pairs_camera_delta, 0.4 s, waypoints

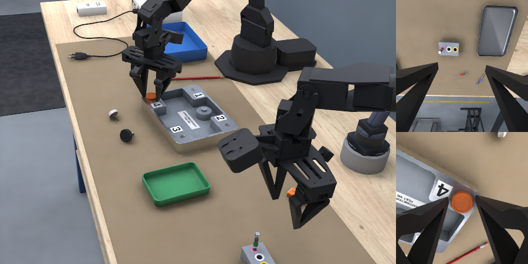R -114 -93 1250, -4 81 58, -86 -32 40, 38. L 129 113 756, -7 84 54, 34 53 -78, 66. Camera 1552, 5 -81 -58

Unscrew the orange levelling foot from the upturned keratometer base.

R: position x=+0 y=+0 z=+0 rotation rx=-0.3 ry=+7.7 rz=+5.6 grip=-18 | L: position x=+0 y=+0 z=+0 rotation rx=+0.0 ry=+0.1 rz=+0.0
